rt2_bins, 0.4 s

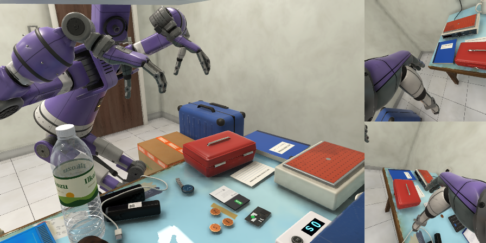R 380 -397 257, 18 13 -97, 98 1 19, 90, tips 15 -5 125, 21 98 126, 4 102 125, -12 100 122. L 477 -86 254, 0 0 -100, -100 0 0, 96, tips 15 12 123, 21 -106 124, 4 -106 125, -13 -107 122. Camera 590 -1083 416, -15 93 -34, 99 14 -5

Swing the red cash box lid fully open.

0 175 151 88 155 88 127 29 128 130 128 128 125 129 128 122 128 128 124 128 128 128 128 128 128 128 0 128 128 128 128 128 128 128 128 128 128 128 128
